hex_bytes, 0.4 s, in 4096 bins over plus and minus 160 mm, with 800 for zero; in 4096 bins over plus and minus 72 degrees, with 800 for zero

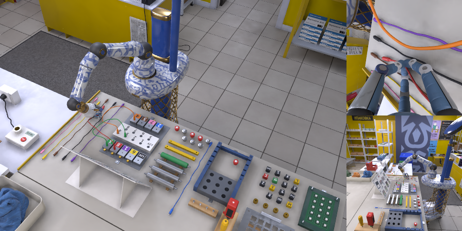R -400 1521 1438, 39 79 47, -51 61 -61, 0, tips 0 -6 147, 6 2 147, -8 6 148. Base. Camera 2382, 3 72 69, 100 -4 0

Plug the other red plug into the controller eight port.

80380F80D80A806805FD580080080080E80E803800800800800800800
